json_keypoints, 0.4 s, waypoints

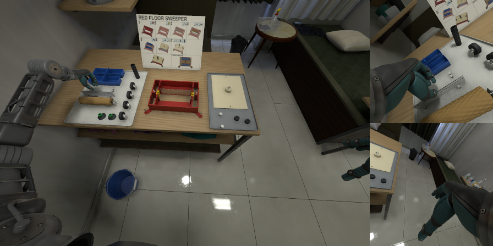R 449 -409 1077, -1 0 -100, 96 -29 -1, 96, tips 15 -12 123, 21 106 124, 4 106 125, -13 107 122. L 552 686 925, 0 0 -100, -97 -25 0, 17, tips 14 -31 124, 24 -63 125, 6 -63 125, -10 -40 66. Base. Head 19 61. Camera 221 21 1445, 45 15 -88, 32 -95 0
{"right": {"points": [450.4, -408.9, 1196.6, 394.0, -392.1, 1077.1, 504.9, -426.1, 1076.2], "thumb": [14.9, -12.0, 123.1], "index": [21.1, 105.6, 124.2], "middle": [3.9, 106.3, 125.3], "ring": [-12.5, 106.7, 121.6]}, "left": {"points": [551.2, 685.9, 1045.4, 533.8, 681.7, 925.3, 569.5, 691.0, 925.5], "thumb": [14.5, -31.0, 124.0], "index": [23.9, -62.7, 125.3], "middle": [5.9, -63.2, 125.0], "ring": [-9.9, -40.2, 65.7]}, "base": [0.0, 0.0, 0.000], "head": [0.324, 1.071]}

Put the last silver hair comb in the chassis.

{"right": {"points": [450.8, -409.2, 1197.3, 394.4, -392.5, 1077.7, 505.2, -426.6, 1076.8]}, "left": {"points": [549.4, 692.5, 1032.3, 532.0, 688.6, 912.3, 567.3, 698.0, 912.4], "thumb": [14.6, -30.9, 124.0], "index": [23.9, -62.4, 124.6], "middle": [5.8, -63.3, 124.9], "ring": [-9.8, -40.2, 65.8]}, "base": [0.1, -0.4, 0.000]}
